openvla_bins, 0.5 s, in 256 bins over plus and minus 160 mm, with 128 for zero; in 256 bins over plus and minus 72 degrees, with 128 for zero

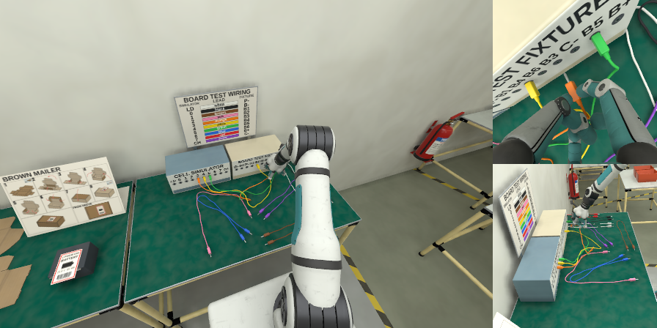R 144 24 1137, -18 29 94, 30 93 -23, 39, tips 0 28 100, 13 -1 144, 16 22 109, -16 22 108, -10 -2 142. Base. Camera 1732, 0 -73 -68

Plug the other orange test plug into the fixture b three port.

120 111 145 128 128 128 64 128 128 128 128 128 128 128 128 128 128 128 128 128 128 128 128 128 128
